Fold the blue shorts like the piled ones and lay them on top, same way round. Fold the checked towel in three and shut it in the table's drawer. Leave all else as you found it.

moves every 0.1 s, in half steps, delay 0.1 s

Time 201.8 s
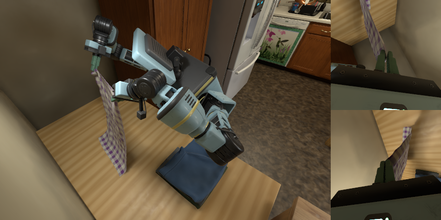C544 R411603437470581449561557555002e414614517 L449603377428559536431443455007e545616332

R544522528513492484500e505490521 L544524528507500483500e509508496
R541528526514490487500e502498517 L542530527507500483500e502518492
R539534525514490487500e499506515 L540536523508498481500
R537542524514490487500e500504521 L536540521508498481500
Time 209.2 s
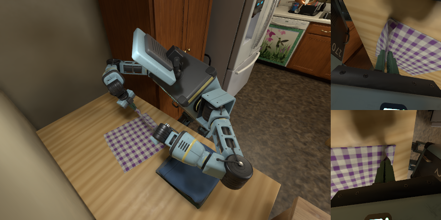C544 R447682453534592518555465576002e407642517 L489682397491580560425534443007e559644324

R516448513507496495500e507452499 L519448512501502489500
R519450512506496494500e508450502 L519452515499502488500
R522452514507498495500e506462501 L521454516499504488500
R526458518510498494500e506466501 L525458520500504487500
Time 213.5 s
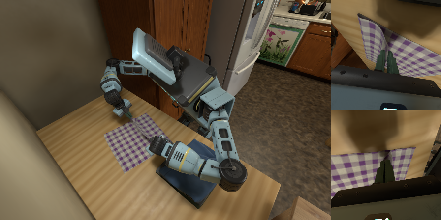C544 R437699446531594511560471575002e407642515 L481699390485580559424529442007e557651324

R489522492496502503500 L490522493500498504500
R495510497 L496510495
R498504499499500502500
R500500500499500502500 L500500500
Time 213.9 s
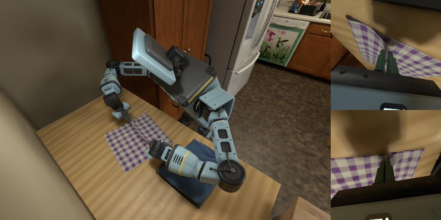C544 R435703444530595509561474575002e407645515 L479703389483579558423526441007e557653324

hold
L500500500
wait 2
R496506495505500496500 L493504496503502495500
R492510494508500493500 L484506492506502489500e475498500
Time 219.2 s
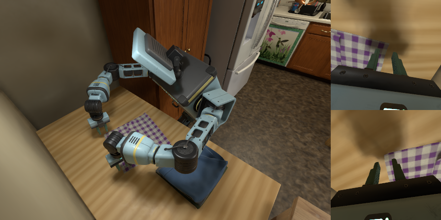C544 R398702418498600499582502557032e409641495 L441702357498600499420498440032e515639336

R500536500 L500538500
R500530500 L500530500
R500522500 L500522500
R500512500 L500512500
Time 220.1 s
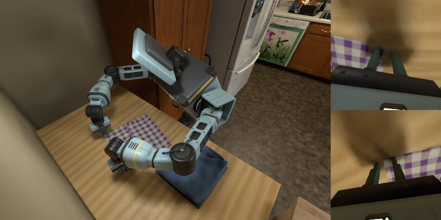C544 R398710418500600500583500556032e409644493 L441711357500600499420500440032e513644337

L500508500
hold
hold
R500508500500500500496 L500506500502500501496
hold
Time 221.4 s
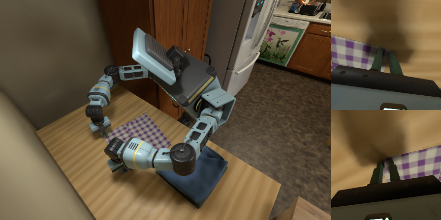C544 R398710418500600500583500556017e409644493 L440711357500600500420500440019e513645337

R497508501499500502497 L499506497500500500496
hold
R497508501500500500497 L498506499500500500497
hold
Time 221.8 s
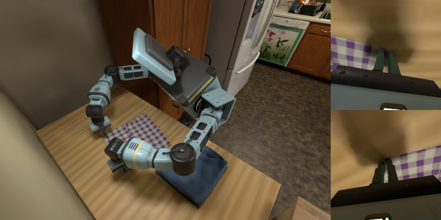C544 R398710418500600500583500556010e409644494 L440711357500600500420500440011e513645337

R498508499500500500497 L498506499500500500497
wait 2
L501506498
hold
R499508502502500501506
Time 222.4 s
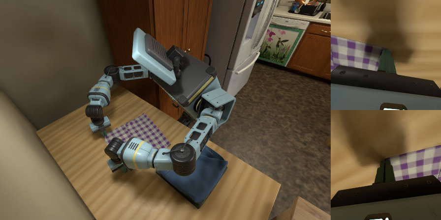C544 R398710418500600500583500556002e409644494 L440711357499600500420500440000e513645337

hold
hold
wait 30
L499494497504500493500
L499484497506502489500
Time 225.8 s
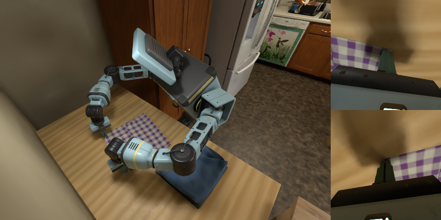C544 R398710418499600500583500556002e409644493 L440711357499600500420500440000e514645337

L498486499504502493500
L498494499502500496500
hold
hold
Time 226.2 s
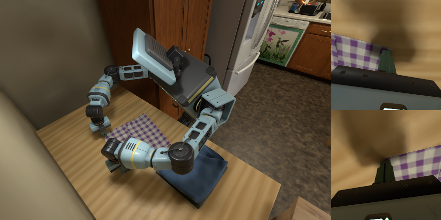C544 R398710418500600500583500556002e409644493 L440709357505600503420506440000e512644338

hold
L500502500
L498500499500500500538
L496498498
hold
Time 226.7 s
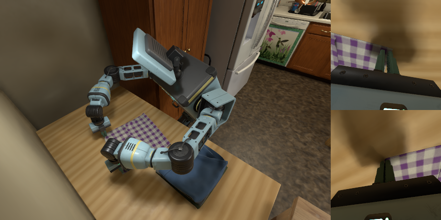C544 R398710418500600500583500556002e409644493 L440709357505600503420506440015e512644338

hold
L500502500
L500506500
L498510499
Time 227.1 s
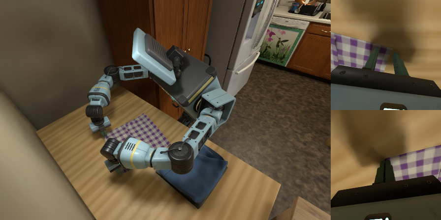C544 R398710418500600500583500556002e409644493 L440709357505600503420506440038e511644338

L498514499
L500516500
L500516500
L498512499
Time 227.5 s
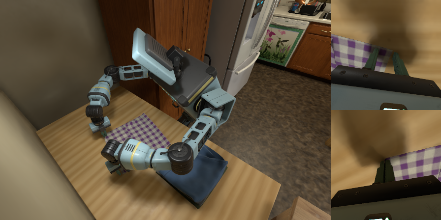C544 R398710418500600500583500556002e409644493 L440711357505600503420506440038e511645338

L498510499500498500500
hold
hold
L500510500500500500496
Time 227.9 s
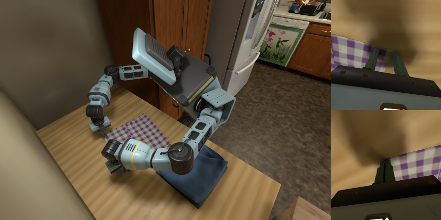C544 R398710418499600500583501556002e409644493 L440712357504600503420505440037e511646338

hold
L500510500501500498496
hold
L502508501501502498496
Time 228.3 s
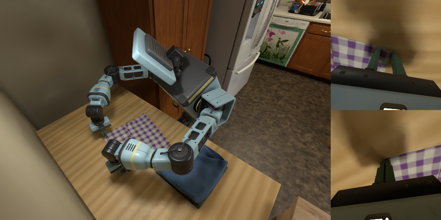C544 R398710418499600500583500556002e409644493 L440712357503600502421504439030e511645338

hold
L502508501503500499496
Le500496500
L500508500501500498496
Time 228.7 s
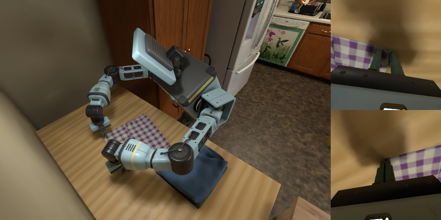C544 R398710418499600500583500556002e409644493 L440712357503600503420504440023e512646338

hold
L500508500501500498496
hold
L500508500500500500496
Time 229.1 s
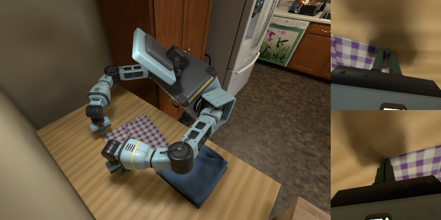C544 R398710418499600500583500556002e409644493 L440712357504600503420505440015e511645338

hold
L499508497500500500497
hold
L499510497500500500497
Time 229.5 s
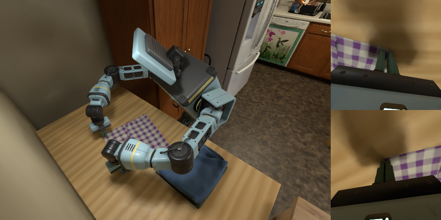C544 R398710418499600500583501556002e409644493 L440712357504600503420505440007e511645338

hold
hold
hold
R499498502500500500505 L502498501500500500497
R501484503 L504484502
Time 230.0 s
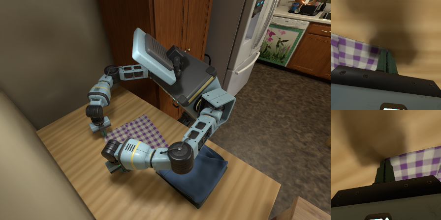C544 R398710418499600500583500556002e409644493 L440711357504600503420505440002e511645338

R505468503 L505468503
R511458506501502498500 L509456505498500499505
R513458509 L513456509498500499500
R513458509500500500500e501472516 L515460510499502502500
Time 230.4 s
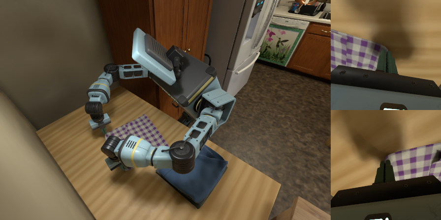C544 R400703419500600500583500555002e409642495 L441704358504600503420505440002e513641338

R519460512497500501500 L517464511498502504500
R523460517 L519464515498502504500
R526462518499500502500 L523466517499502502500
R526464518 L525468518497502501500
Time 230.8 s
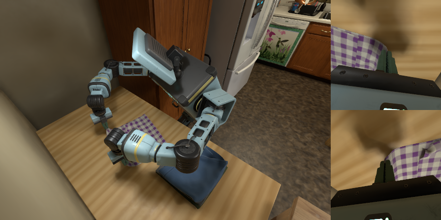C544 R404694422499600499583501555002e409636499 L445696361502600501419502441002e516637336

R529468518499500502500 L526472516496502503500
R528472519499500502500 L525474518498504504500
R530474520498500504500 L526476518498504504500
R533476520498500504500e503478524 L528478519497502505500
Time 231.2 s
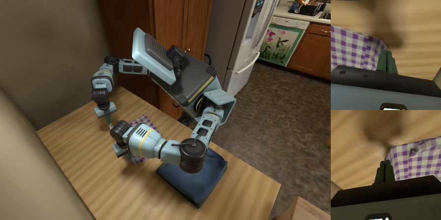C544 R410687427497600498583504556002e408632504 L451690365499600499418499443002e521633334

R534478520498500504500 L529480518497502505500
R535480523498500504500 L531482519495502504500e521480495
R535482523496500503500 L532484521495502504500
R535484523496500503500 L532486521498504504500
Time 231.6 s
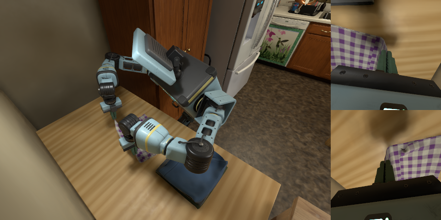C544 R418682432493600496583508555002e409628509 L457685369495600496417494444002e525630333

R530490520498500504500 L526490518498504504500
R522492514 L519492512
R511496506 L511498506
L504500502
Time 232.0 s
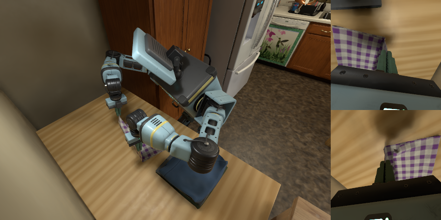C544 R424680436492599494583510555002e409626513 L463683373493600495416491446002e529628332

hold
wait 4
R498500499 L497500501
R494500499 L494500499 B497501500
R489500499 L490500497 B495502500
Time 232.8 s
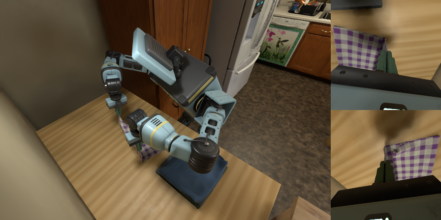C544 R424680435492600494583510555002e409626513 L462683373493600495416492446002e529628332

R488500498 L488500498 B493503500
R482500495 L481500497 B491504500
R478500495 L478500495 B489504500
R476500494 L476498494499500502500 B488504500
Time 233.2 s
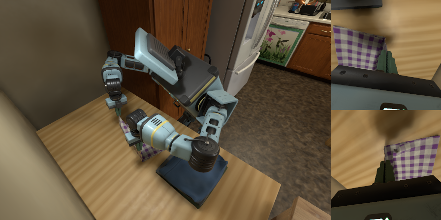C544 R423680435492600494583510555002e412627514 L462684373493600495416492446002e530628333

R473500495 L473498495 B487505499
R472500494 L472500494 B486505499
R470500493 L472502494 B486505500
R472500494499500502500 L472500494 B486505500
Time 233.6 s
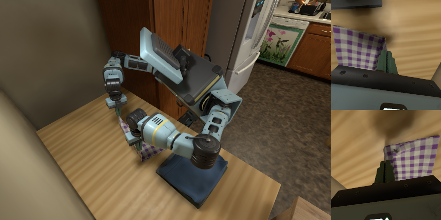C544 R424680435492600494583510555002e418628515 L462683373493600495416491446002e532629336

R472500494 L472500494 B486505500
R472500494 L472500494 B487505500
R473500495e501496494 L474500493 B488505500
R478500495 L478500495 B489504499
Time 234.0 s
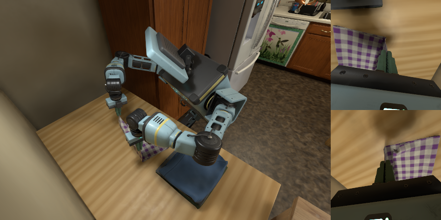C544 R424680436492599494583510555002e424629516 L463683373493600495416491446002e534629339

R482500495 L482500495 B491504500
R486500497 L485500499 B493503500
R488500496 L488500496 B495502500
hold
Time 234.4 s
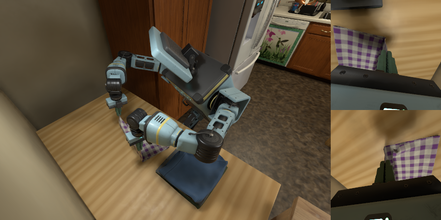C544 R424680435491599494583510555002e429629516 L463683373493600495416491446002e535630342

L497500501
hold
hold
R500500500
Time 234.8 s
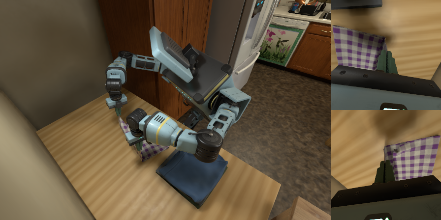C544 R424680435491599494583510555002e429629516 L462683373493600495416491446002e535630342

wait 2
R508500506500498500500 L508500506499500502500
R520500513500496500500 L517500511496500503500
R530500520499492502500 L527500517495502502500
R535502523499490502500 L532502521495502502500
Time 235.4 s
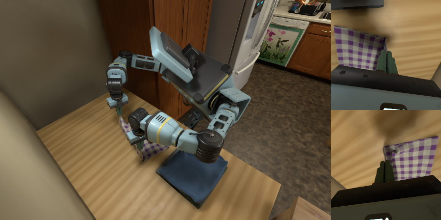C544 R426680437491599494582510556002e429629517 L464683374492599493417489446002e537629342

R537504524500492500500 L532504521494500503500
R537504524500492500500 L532504521494500503500
R537506524500490500500 L532504521494500503500
R535506523500490500500 L530506520494500503500
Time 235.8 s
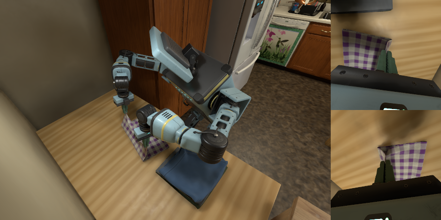C544 R434681442491599493578512562002e429629522 L471684379489599489416485447002e539628340

R533510522499492502500e502498522 L530510520495500502500
R533514522497492501500e503498524 L529512518494502503500
R532520521497492501500 L529516518494502503500
R532524521499492502500 L528522519494500503500
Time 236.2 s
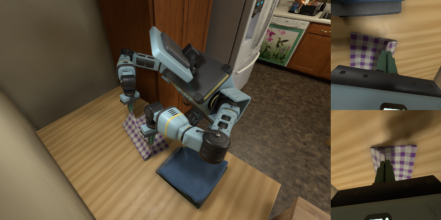C544 R441683447490599491573513567002e430629527 L478686383487598484417480449002e541628340

R530528520500492500500 L526526518494500503500
R530532520500492500500 L526528516493500505500e497502501
R526532518497494501500 L524528515493500505500e497498501
R526532516497494501500 L522528514494500503500
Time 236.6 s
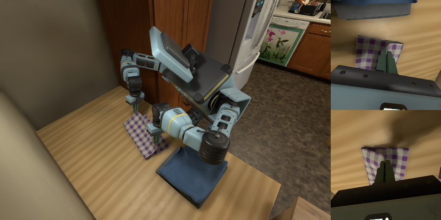C544 R448689452490599490569514571002e430632531 L484691387484596479417475450002e541629340

R524534515499492502500 L519528515494500503500
R522534514498492504500 L519530512494500506500
R519536515496494503500 L519534512494498506500
R518536514497494501500 L517534511493498505500
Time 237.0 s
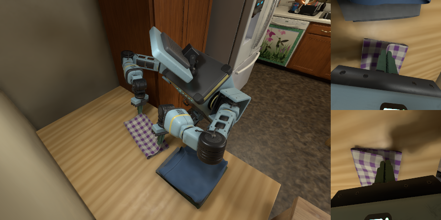C544 R453697455489599488565517574002e429636533 L488698390480595474418470451002e539630340

R513532509497494501500e500510504 L511528508493500505500
R509524505 L508520506
R505512503499498502500 L504510502499500502500
hold
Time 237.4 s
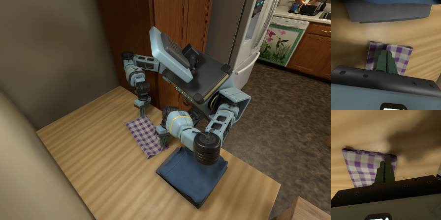C544 R456704457488598485562519576002e429639534 L491704392477593470420465452002e535633342

hold
hold
R498498499 L498492499
R498496499 L496484495
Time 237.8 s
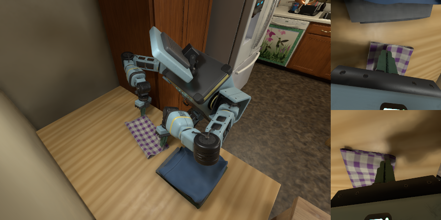C544 R456704457488598485562519576002e429639534 L491704392477593470420464452002e535633341

L490484488
L483488484499498502500
L480498483
R500504500 L481508485
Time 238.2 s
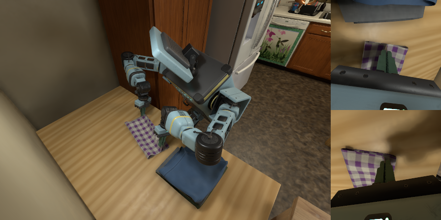C544 R456704457488598485562519576002e429639534 L488701390476592470420464451002e537632341

R500506500 L490518493
R500506500 L502520501499500502500
R502506501 L509520505496500503500
L511516508
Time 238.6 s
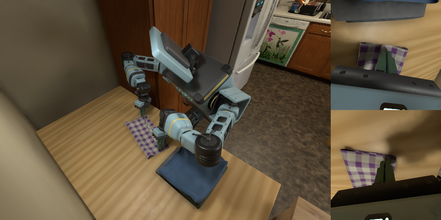C544 R456705457488598485562519576002e429639534 L487705388476592469421463451002e537634340

R499502502 L508510506
Le500494500
R500500500 L500500500
hold
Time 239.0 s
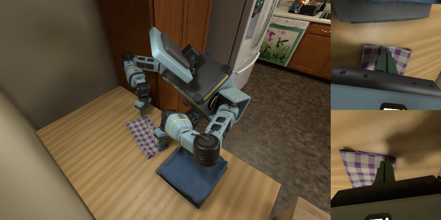C544 R456705458488598485562519576002e429640534 L488707389476592468421462452002e536635341

hold
hold
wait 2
L507494504
L514490507499502502500
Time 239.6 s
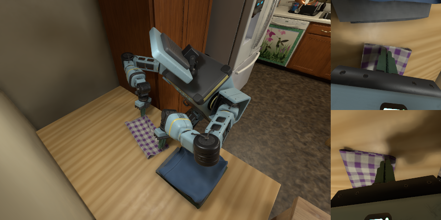C544 R456705458488598485562519576002e429640534 L488706389476592468421462452002e535635341

L517492511
R502500501 L516496513501500503500
L516500513498500504500
R502500501 L515504510498500504500
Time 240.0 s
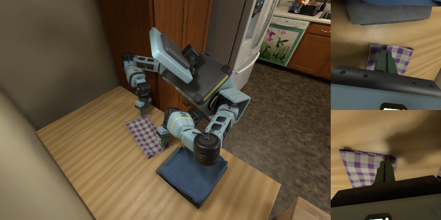C544 R456705458488598485562519576002e429640534 L492705392474591468421461453002e536634341

hold
L504502502
hold
hold
R500500500501500498529 L500500500500500500533
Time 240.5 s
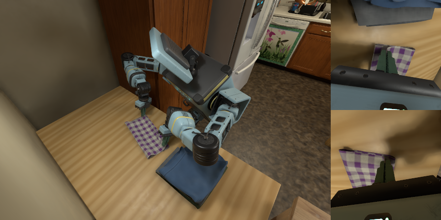C544 R456705458488598485562519576002e429640534 L494706393473591468422460453002e535634342

hold
R500500500500500500500
hold
hold
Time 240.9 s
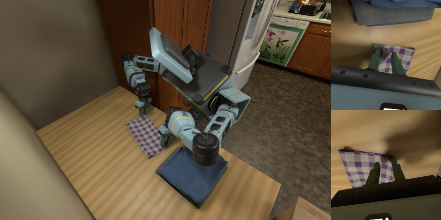C544 R456705458489598485562519576031e429640534 L494706393473591468422460453035e535634342

hold
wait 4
R502488501500500500519 L505488503501500498514
R505472503 L512474507502500496500
R505458503503500499500 L513460509503500495500
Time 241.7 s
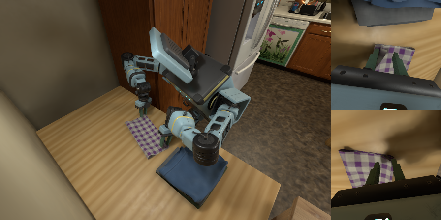C544 R456704458488598485562519576035e429640534 L494705393473591468421460453043e535634342

R503450504504498497500 L510452507504500493500
R502448501505496496500 L505448503506500492500e522462498
R500446500506496497500 L504448502509502491500
R499446497506494497500 L502446501509502491500
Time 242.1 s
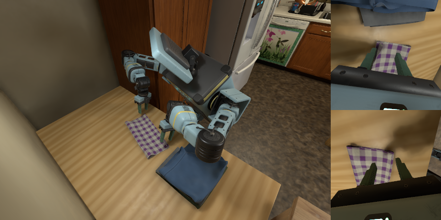C544 R457694459490599487561516578050e430635535 L496695395477593471420466452049e538627342

R497450496505494496500e506470497 L501446498507500490500
R495460497504494497500 L498456499506500492500
R495472497504496497500 L498468499506500494500
R497486496 L499484497
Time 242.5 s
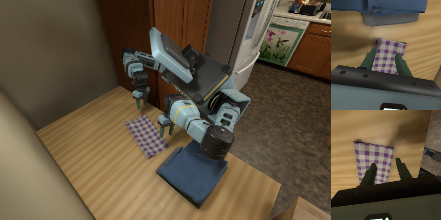C544 R457683458493599491558512581050e431629534 L496683395483596477417474450049e543622341

hold
hold
R499500502
hold
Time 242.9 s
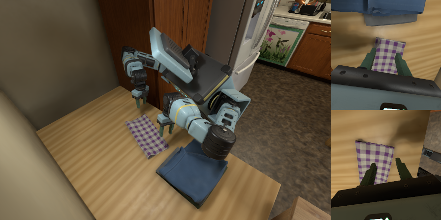C544 R457681458494599492557510581050e431628534 L496681395485596479417476450049e544622340

B498504503
B493510507
L503500499 B488517511
B484523515
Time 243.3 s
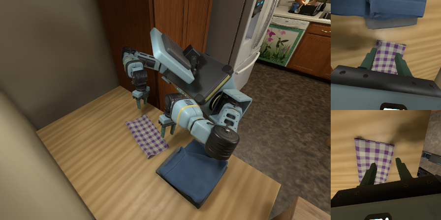C544 R459681455495599492556510582050e433628532 L500681393485596478418476449049e547622339

B480528519
B478531522
B477532523
B476532522
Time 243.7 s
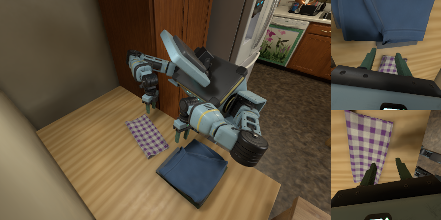C544 R475681443495599491551510585050e443628520 L520681383486596477421476444049e568622334

B477530521
B480528519
B484523516
B488517512
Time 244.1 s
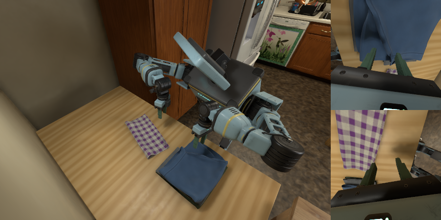C544 R493681433495599491546510588050e456628506 L541681376487596477425475439049e593622329

B492511508
hold
B495502502
B488504503
